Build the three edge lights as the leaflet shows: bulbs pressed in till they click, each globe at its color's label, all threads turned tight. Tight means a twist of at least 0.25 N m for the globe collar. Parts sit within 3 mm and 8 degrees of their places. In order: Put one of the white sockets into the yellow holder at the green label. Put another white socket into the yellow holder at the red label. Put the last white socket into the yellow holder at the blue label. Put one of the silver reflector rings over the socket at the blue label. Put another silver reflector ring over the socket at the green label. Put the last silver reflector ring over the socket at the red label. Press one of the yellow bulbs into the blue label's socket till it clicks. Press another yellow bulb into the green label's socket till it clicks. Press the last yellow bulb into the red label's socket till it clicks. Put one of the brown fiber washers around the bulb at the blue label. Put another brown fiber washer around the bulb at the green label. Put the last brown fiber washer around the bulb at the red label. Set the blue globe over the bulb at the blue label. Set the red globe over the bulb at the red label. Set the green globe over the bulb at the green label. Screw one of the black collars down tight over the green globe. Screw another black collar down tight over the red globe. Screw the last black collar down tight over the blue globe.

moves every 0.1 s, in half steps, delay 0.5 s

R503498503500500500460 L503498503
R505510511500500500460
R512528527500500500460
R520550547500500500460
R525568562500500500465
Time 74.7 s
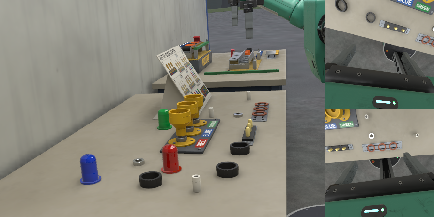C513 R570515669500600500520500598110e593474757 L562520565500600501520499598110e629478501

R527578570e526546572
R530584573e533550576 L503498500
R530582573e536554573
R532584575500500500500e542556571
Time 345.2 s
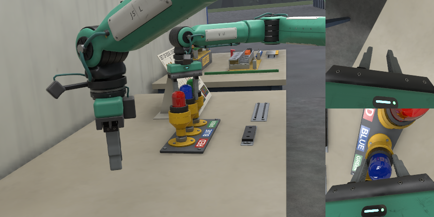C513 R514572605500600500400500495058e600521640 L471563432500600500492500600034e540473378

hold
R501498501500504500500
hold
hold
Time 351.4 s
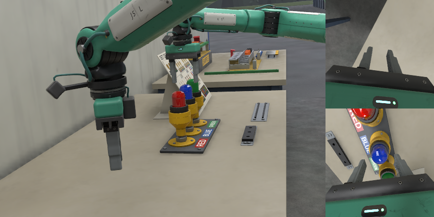C513 R514553605500600500406500534068e599512639 L471563432500600500492500600034e541473378

hold
hold
hold
hold
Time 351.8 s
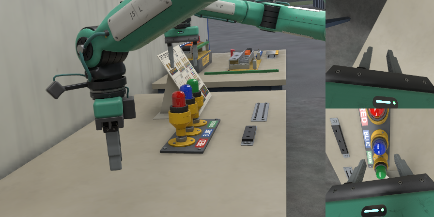C513 R514541605499600500401500514068e598508638 L471563432500600500492500600034e541473378

hold
hold
hold
hold
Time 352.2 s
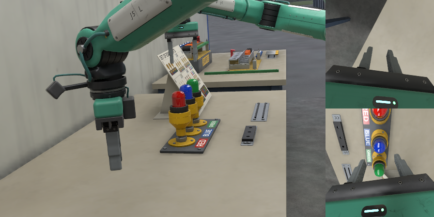C513 R514539605500600500400500510068e598507638 L471563432500600500492500600034e541473378

hold
hold
hold
hold
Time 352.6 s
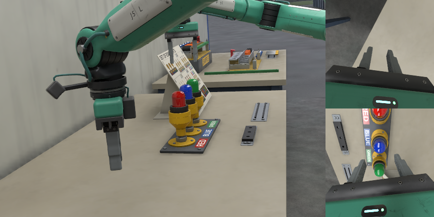C513 R514539605500600500401500510068e598507638 L471563432500600500492500600034e541473378

hold
hold
hold
hold
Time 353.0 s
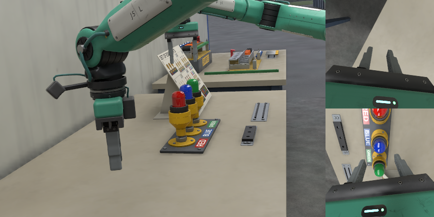C513 R514539605500600500401500510068e598507638 L471563432500600500492500600034e541473378

done
